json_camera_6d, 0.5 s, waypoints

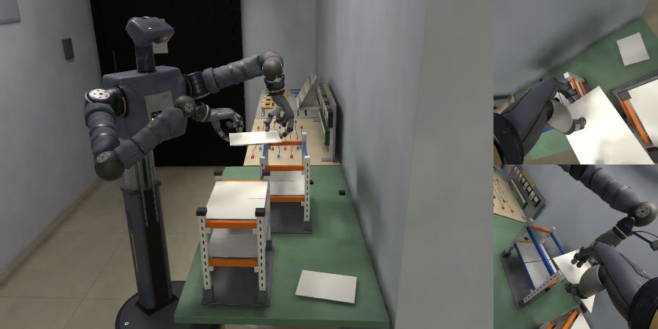R -50 -113 1624, 46 76 46, 71 -63 32, 41, tips 15 19 124, 24 74 125, 6 74 125, -10 40 66, -21 39 60. L 102 -119 1617, -43 86 26, -90 -39 -20, 40, tips 15 -19 124, 23 -74 126, 6 -74 125, -10 -40 66, -21 -39 60. Base. Camera 903, -4 -93 -36
{"right": {"position": [-0.050, -0.113, 1.624], "rotation": [-0.530, -0.175, 0.830, 0.710, -0.627, 0.321], "gripper": 0.041, "thumb": [0.015, 0.019, 0.124], "index": [0.024, 0.074, 0.125], "middle": [0.006, 0.074, 0.125], "ring": [-0.010, 0.040, 0.066], "little": [-0.021, 0.039, 0.060]}, "left": {"position": [0.102, -0.119, 1.617], "rotation": [0.069, 0.318, -0.946, -0.900, -0.389, -0.197], "gripper": 0.040, "thumb": [0.015, -0.019, 0.124], "index": [0.023, -0.074, 0.126], "middle": [0.006, -0.074, 0.125], "ring": [-0.010, -0.040, 0.066], "little": [-0.021, -0.039, 0.060]}, "base": [0.000, 0.000, 0.000]}

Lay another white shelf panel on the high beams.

{"right": {"position": [-0.049, -0.113, 1.624], "rotation": [-0.531, -0.171, 0.830, 0.706, -0.631, 0.321], "gripper": 0.025, "thumb": [0.011, 0.029, 0.123], "index": [0.024, 0.074, 0.125], "middle": [0.006, 0.074, 0.125], "ring": [-0.010, 0.040, 0.065], "little": [-0.021, 0.039, 0.060]}, "left": {"position": [0.099, -0.119, 1.617], "rotation": [0.066, 0.318, -0.946, -0.897, -0.396, -0.196], "gripper": 0.025, "thumb": [0.015, -0.019, 0.124], "index": [0.023, -0.068, 0.125], "middle": [0.006, -0.069, 0.124], "ring": [-0.010, -0.040, 0.066], "little": [-0.021, -0.039, 0.060]}, "base": [0.000, 0.000, 0.068]}
